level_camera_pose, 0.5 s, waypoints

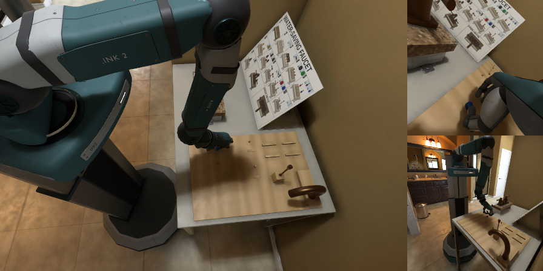R 76 746 340, 0 100 0, 97 0 25, 14, tips 18 26 107, 17 68 108, 6 43 74. Base. Camera 772, 2 88 47, 100 -2 0
R519687335500600500597500525014t500500500i500500500m500500500 B500500500

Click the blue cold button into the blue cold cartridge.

R519690334500600500597500525015t500500501
